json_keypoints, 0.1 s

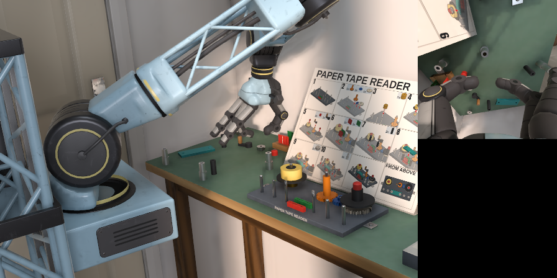R 643 331 93, -5 14 -99, -99 10 6, 32, tips 0 -29 158, 30 125 157, 0 26 160, -30 124 157. Base. Camera -196 -1006 621, 43 85 -32, 87 -48 -9
{"arm": {"points": [648.1, 313.6, 211.8, 668.5, 328.2, 91.6, 616.7, 333.3, 94.7], "thumb": [0.0, -29.0, 157.7], "index": [30.3, 124.6, 156.8], "middle": [0.0, 26.4, 159.8], "ring": [-30.3, 124.4, 157.3]}, "base": [0.0, 0.0, 0.000]}

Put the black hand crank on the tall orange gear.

{"arm": {"points": [661.2, 366.7, 197.6, 682.5, 381.7, 77.6, 630.9, 386.9, 80.3], "thumb": [0.0, -29.1, 157.5], "index": [30.3, 124.6, 157.3], "middle": [0.0, 25.8, 159.7], "ring": [-30.3, 124.8, 157.0]}}
